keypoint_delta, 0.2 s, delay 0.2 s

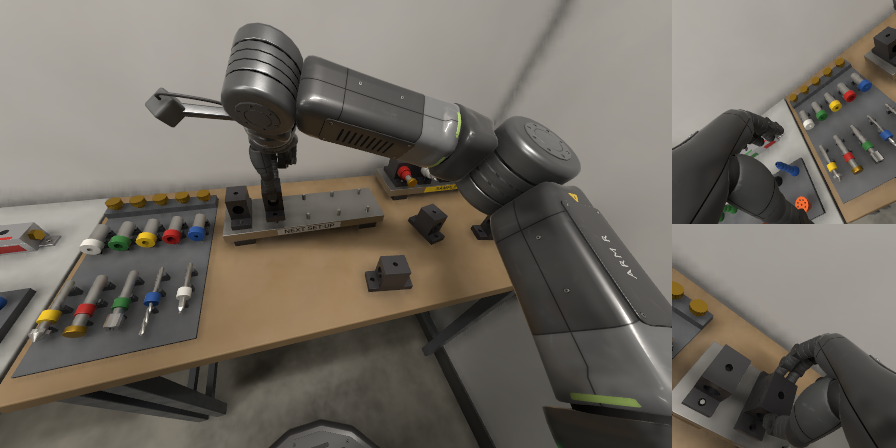R -105 263 348, 0 100 0, -24 0 97, 38, tips 15 18 124, 24 72 125, 6 72 126, -10 43 56, -22 42 51. L -377 151 79, 0 100 0, 25 0 -97, 96, tips 15 12 123, 21 -106 124, 4 -106 125, -13 -107 122, -28 -104 102. Base. Head -15 31. Camera 363, 5 72 69, 100 -7 0

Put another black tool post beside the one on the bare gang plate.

R499512500497499514505499485t501514497i500494499m500493498r500500500l500500500 L500500500 B500500500
